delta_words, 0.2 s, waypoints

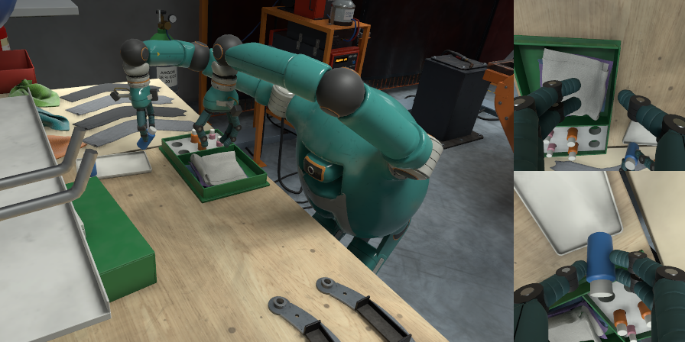R -281 563 1132, 8 100 -1, -6 1 100, 24, tips 0 -21 145, 12 19 146, -12 23 146. L -70 499 988, -11 99 0, -85 -9 -51, 39, tips 0 29 145, 12 -28 146, -12 -28 146. Base. Camera 654, 4 51 86, 100 -7 0

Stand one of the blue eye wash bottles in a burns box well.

R right 3 up 2 cw 2 tipright 6 close 15t500508498i500496499m500492498 L right 0 close 1t500499500i500501500m500500500
